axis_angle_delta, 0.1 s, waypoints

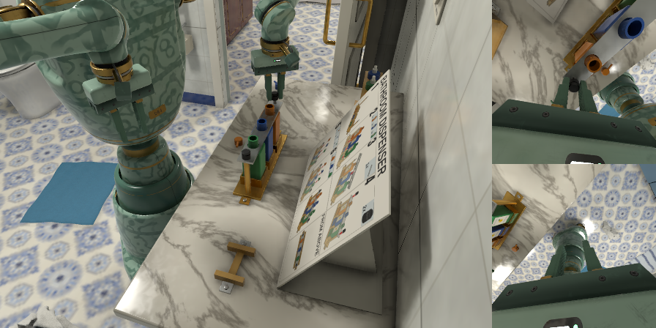R 362 -199 221, 0 0 -100, -19 -98 0, 33. L 431 185 145, 1 0 -100, -63 -78 -1, 19. Base. Camera 925 -487 638, -50 55 -66, 76 64 -4

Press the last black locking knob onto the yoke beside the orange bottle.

right position: 0.0 0.0 0.1
left position: 0.1 0.0 -0.5; rotation: 0.99 -0.12 -0.09 0.2; gripper: 0.0
base: -0.1 0.0 0.0
